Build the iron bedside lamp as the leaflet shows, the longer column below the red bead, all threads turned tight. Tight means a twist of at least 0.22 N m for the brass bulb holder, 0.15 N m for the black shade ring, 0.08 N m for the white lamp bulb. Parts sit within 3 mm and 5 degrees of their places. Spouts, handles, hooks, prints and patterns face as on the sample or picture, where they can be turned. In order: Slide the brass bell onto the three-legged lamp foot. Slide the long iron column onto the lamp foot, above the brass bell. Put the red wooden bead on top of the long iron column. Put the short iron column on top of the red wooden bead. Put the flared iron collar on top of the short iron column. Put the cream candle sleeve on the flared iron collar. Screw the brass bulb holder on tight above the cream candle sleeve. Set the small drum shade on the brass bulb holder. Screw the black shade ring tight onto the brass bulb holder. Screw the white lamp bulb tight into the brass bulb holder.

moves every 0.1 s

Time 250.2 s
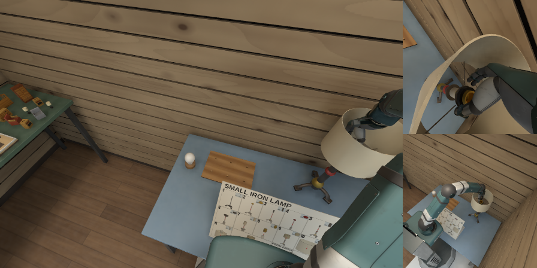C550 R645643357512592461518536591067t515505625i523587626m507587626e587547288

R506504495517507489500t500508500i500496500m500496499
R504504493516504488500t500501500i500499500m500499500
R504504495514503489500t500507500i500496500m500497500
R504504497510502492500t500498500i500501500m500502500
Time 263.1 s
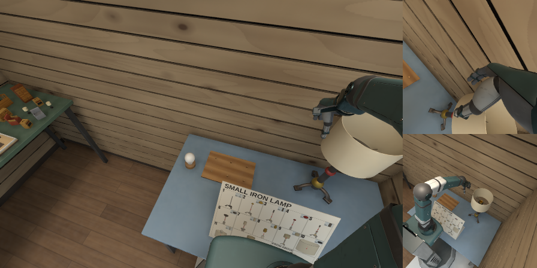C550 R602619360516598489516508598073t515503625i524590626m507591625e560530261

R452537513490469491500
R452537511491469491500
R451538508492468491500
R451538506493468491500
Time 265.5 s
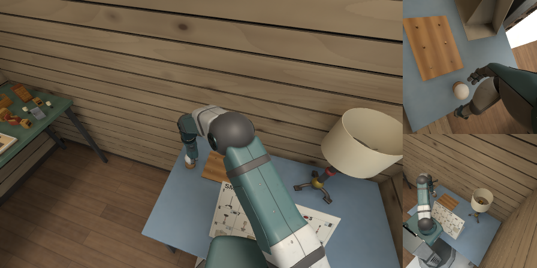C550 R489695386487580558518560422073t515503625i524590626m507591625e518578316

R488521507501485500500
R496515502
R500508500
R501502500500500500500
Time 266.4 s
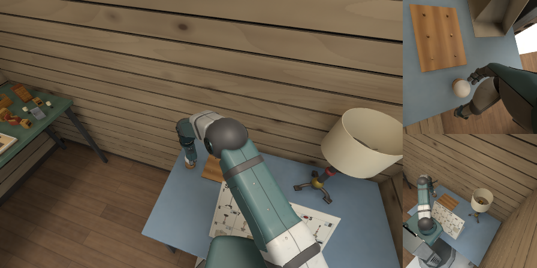C550 R487701387481580557525560424073t515503625i524590626m507591625e516584318

R500514499
R500519499
R500522500
R500523500
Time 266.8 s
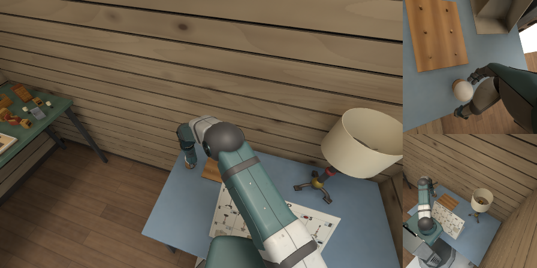C550 R487709387482580557525560424073t515503625i524590626m507591625e516589319

R500520500
R500516499
R500512499
R500508500
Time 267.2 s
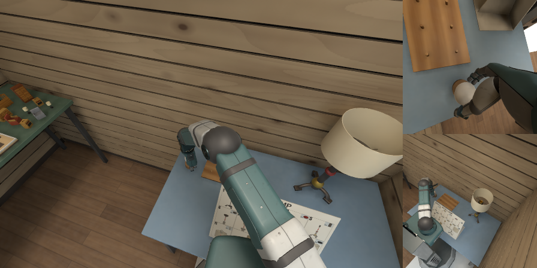C550 R487715386481580557525560424073t515503625i524590626m507591625e515595320

R500505500
hold
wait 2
Rt501503500i500496500m500495500
hold
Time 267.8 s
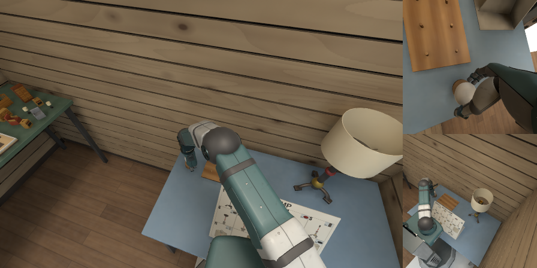C550 R487715386481580557525560424069t515504625i524588626m507588625e515596321

Ri500496500m500495500
Rt500503500i500496500m500495500
Ri500496500m500495500
Rt500503500i500496500m500495500
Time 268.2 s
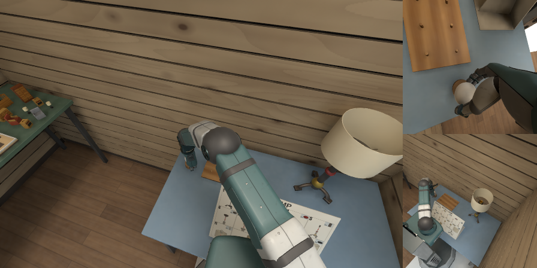C550 R487715386481580557525560424061t515507625i524583626m507582625e515596321

Rt500503500i500496500m500495500
Ri500495500m500495500
Rt500503500i500495500m500495500
Rt500503500i500495500m500495500
Rt500498500i500494500m500500499
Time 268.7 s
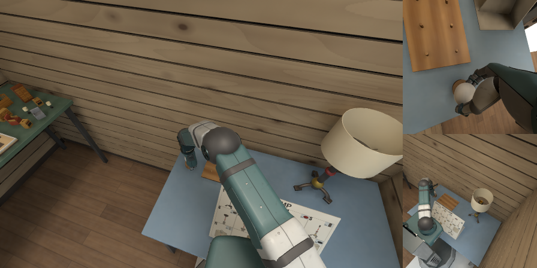C550 R487715386481580557525560424053t515509625i524577626m507577626e515596321

Rt500500499i500499500m500499500
Rt500506499i500499499m500497499
Rt500509499i500499499m500496499
R501498500t500509500i500496499m500495499
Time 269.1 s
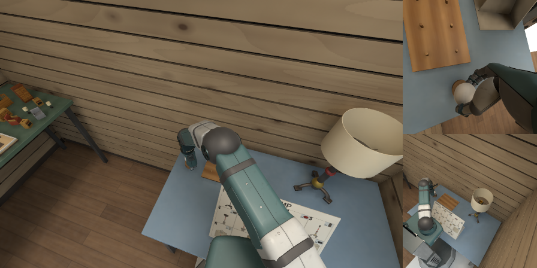C550 R487715386481580557525560424052t515509624i524577625m507576625e515596321

R501493500
R500484500t500507500
R500473500
R500460501
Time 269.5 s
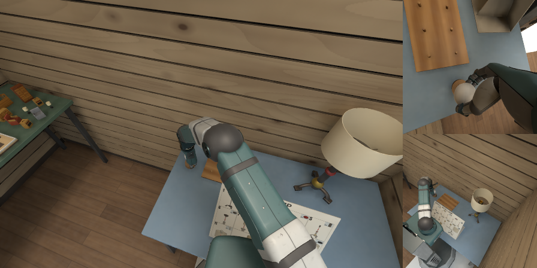C550 R487710386481580557525560424051t515510624i524576625m507576625e515590319

R501449501
R505441502500501500500
R511438504500502500500
R521439507500504500500
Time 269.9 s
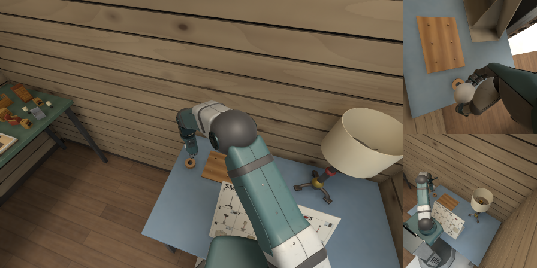C550 R489683387482580558524560424051t515510624i524576625m507576625e520573314

R530443510499506500500
R540449513499508500500
R547455514500510500500
R552462513500510500500
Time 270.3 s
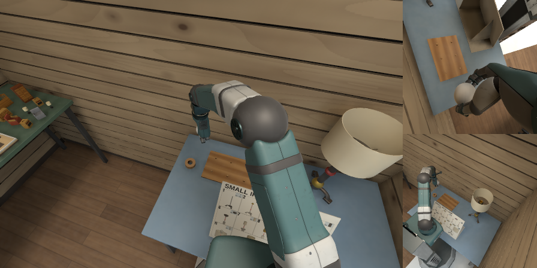C550 R506660392489580559515560422051t515510624i524576625m507576625e530561310

R555466511500511500500
R557468509500511500500
R558469507500511500500
R558469504500511500500
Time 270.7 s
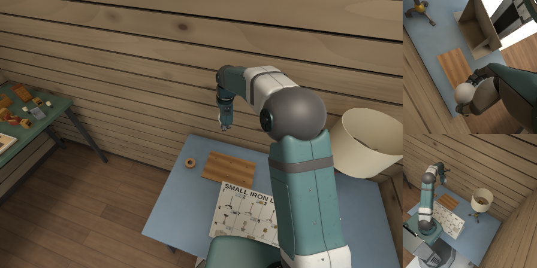C550 R530646397498580560502560420051t515510624i524576625m507576625e542554307

R558469502500512500500
R558468499500512500500
R558468497499512500500
R557469494499511500500t501507500i499496500m500495499
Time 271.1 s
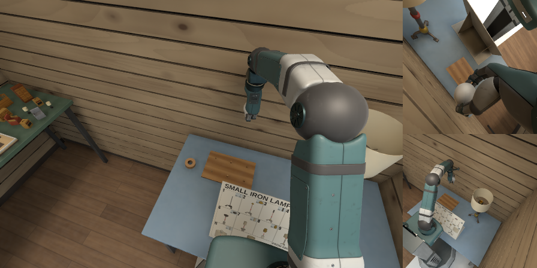C550 R556631397509580559488560421051t515510624i524576625m507576625e552550303

R557469492500511500500
R557468489500512500500
R556468487500512500500
R555468485500511500500
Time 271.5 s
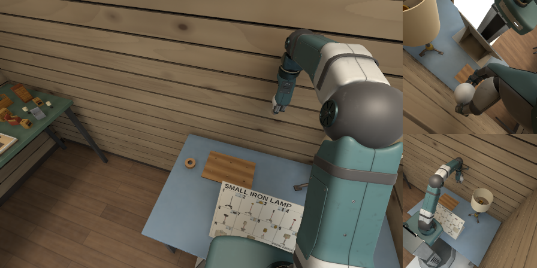C550 R581617392519580557475560424051t516509624i524575625m507575625e561546299

R554468482500511500500
R554468479500512500500
R553468478500512500500
R552468476500512500500
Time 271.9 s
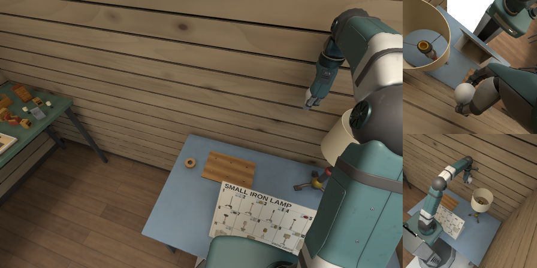C550 R605603383528580553462560429051t516509624i524575625m507575625e569544294

R550468474500512500500
R549468471500511500500
R548468468500511500500
R547468466500512500500
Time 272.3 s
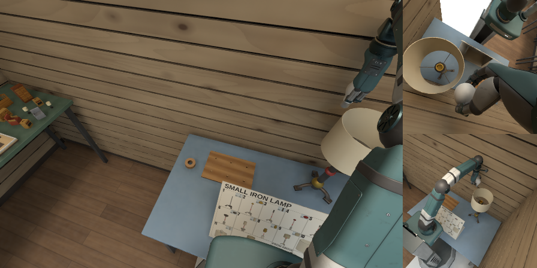C550 R627588371536580547451560436051t516509624i524575625m507575625e577544289

R546470464500513500500
R541483465500511500500
R533504469500509500500
R522521479500507500500
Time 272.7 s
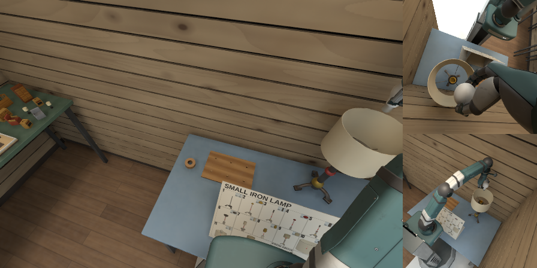C550 R645581356544580541441560445051t516509624i524575625m507575625e583543285

R509532491
R501532498
R499523500
R500512500
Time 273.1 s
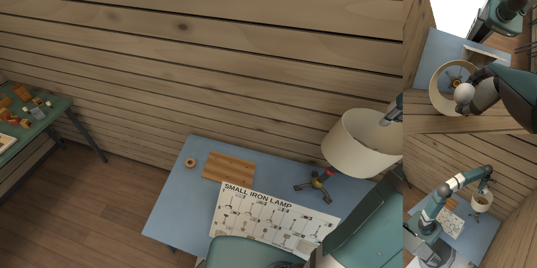C550 R648593353545580539440560447051t516509624i524575625m507575625e583542282

R500505500
hold
hold
R500504500
